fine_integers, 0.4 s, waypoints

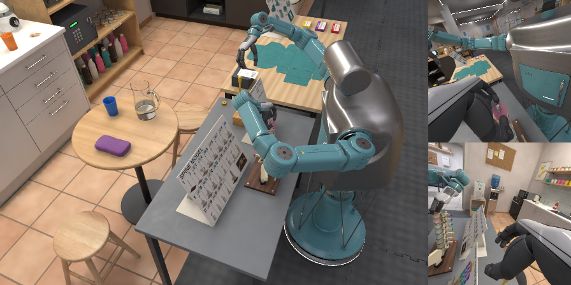R 494 -309 1119, -21 43 -88, 81 57 9, 48, tips 15 15 125, 24 78 126, 6 78 125. L 379 38 1053, -41 14 -90, 32 95 0, 20, tips 16 -22 107, 17 -70 108, 6 -45 63. Base. Camera 481 1079 1988, 10 -70 -71, -99 -11 -4
49386,-30865,111939,-12239,-24265,-4210,4800,1496,1511,12461,2367,7817,12578,616,7805,12523,37923,3780,105278,-4382,-26579,-996,2036,1632,-2200,10699,1692,-6995,10820,606,-4476,6277,0,0,0

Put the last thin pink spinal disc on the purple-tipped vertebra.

49398,-30842,111963,-12240,-24265,-4214,4769,1509,1535,12458,2365,7824,12577,612,7790,12518,37923,3780,105078,-4368,-26587,-984,2654,1508,-1854,10688,1597,-7570,10806,606,-4426,6727,2,-20,6
